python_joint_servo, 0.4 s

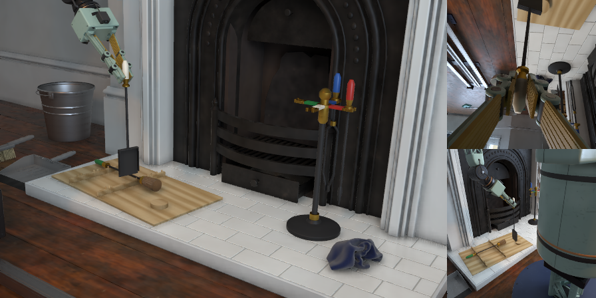R joints 0 71 118 88 -45 13, 601 -236 498, -9 -70 -71, 99 -12 0, 20. Torso joints 10. Base. Camera -617 -1477 794, 78 54 -30, 58 -82 3
arm.servo_j([-0.003, 1.236, 2.060, 1.540, -0.779, 0.219])
arm.gripper.move(0.020)
torso.move(0.010)
base.move(0.000, 0.000, 0.000)

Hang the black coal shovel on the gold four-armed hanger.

arm.servo_j([-0.009, 1.227, 2.062, 1.563, -0.792, 0.205])
arm.gripper.move(0.011)
